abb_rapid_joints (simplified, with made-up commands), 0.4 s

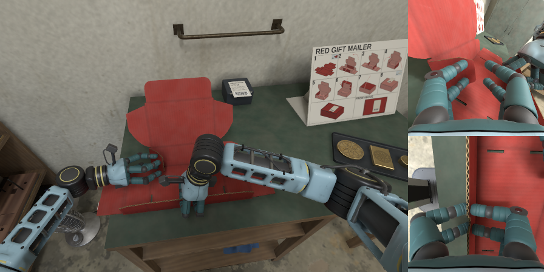R joints 48 27 -70 109 59 -85 71, 380 4 36, 0 26 -97, 100 2 0, 0, tips 19 -14 107, 19 -1 103, -19 -1 102, -19 -14 107. L joints 15 34 -27 83 119 -58 23, 496 92 68, 23 -96 -17, -87 -28 41, 28, tips 19 22 131, 19 -22 131, -19 -21 131, -19 22 131. Torso joints 654. Base. Camera 128 -10 593, 66 -9 -74, -14 -99 0
T_ROB_R: MoveAbsJ [47.6,26.6,-70.1,108.5,58.6,-84.9,70.9], v10, fine, tool0;
T_ROB_R: g_MoveTo 0.0;
T_ROB_R: Set_thumb [18.6,-14.4,106.9];
T_ROB_R: Set_index [18.6,-0.9,102.7];
T_ROB_R: Set_middle [-18.6,-1.0,102.1];
T_ROB_R: Set_ring [-18.6,-14.2,106.9];
T_ROB_L: MoveAbsJ [14.8,33.7,-26.6,83.0,118.9,-58.1,23.4], v10, fine, tool0;
T_ROB_L: g_MoveTo 28.1;
T_ROB_L: Set_thumb [18.5,22.2,130.9];
T_ROB_L: Set_index [18.6,-22.0,131.3];
T_ROB_L: Set_middle [-18.6,-21.4,130.9];
T_ROB_L: Set_ring [-18.6,21.8,130.9];
Set_torso [654.1];
Set_base [0.0,0.0,0.0];

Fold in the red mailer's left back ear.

T_ROB_R: MoveAbsJ [47.2,26.5,-70.4,107.8,58.4,-84.1,70.2], v10, fine, tool0;
T_ROB_R: Set_thumb [18.6,-8.3,103.5];
T_ROB_R: Set_index [18.6,-6.9,98.8];
T_ROB_R: Set_middle [-18.6,-5.6,100.8];
T_ROB_R: Set_ring [-18.6,-3.1,100.6];
T_ROB_L: MoveAbsJ [15.8,32.1,-27.6,82.5,117.5,-54.7,26.8], v40, fine, tool0;
T_ROB_L: g_MoveTo 28.2;
T_ROB_L: Set_thumb [18.5,22.5,130.8];
T_ROB_L: Set_index [18.6,-22.7,131.1];
T_ROB_L: Set_middle [-18.6,-21.8,130.6];
T_ROB_L: Set_ring [-18.6,22.0,131.0];
Set_base [-0.1,0.0,0.0];
